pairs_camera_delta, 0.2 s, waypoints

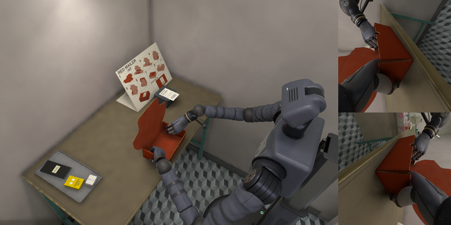R 10 110 1513, -60 24 76, -51 62 -60, 6, tips 17 37 123, 20 57 124, 4 59 124, -12 60 121, -27 60 109. L -93 255 1374, -63 28 72, -42 65 -63, 6, tips 17 -37 124, 21 -57 125, 4 -59 125, -13 -61 121, -28 -61 109. Base. Camera 2019, 2 -69 -73

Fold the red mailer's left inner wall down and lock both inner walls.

R: position x=-6 y=+0 z=+8 rotation rx=-0.7 ry=+1.9 rz=+1.6 grip=-6 thumb thumb_x=-1 thumb_y=+8 thumb_z=-3 index index_x=+0 index_y=-3 index_z=-1 middle middle_x=+0 middle_y=+0 middle_z=-1 ring ring_x=+0 ring_y=+1 ring_z=+0 little little_x=+0 little_y=+0 little_z=+0 | L: position x=-17 y=-6 z=+11 rotation rx=-0.2 ry=+2.7 rz=+2.2 grip=-5 thumb thumb_x=+0 thumb_y=-9 thumb_z=-3 index index_x=+0 index_y=+4 index_z=-1 middle middle_x=+0 middle_y=+1 middle_z=+0 ring ring_x=+0 ring_y=+0 ring_z=+0 little little_x=+0 little_y=+0 little_z=+0 | base forward=+0 left=+0 turn_left=+0.0
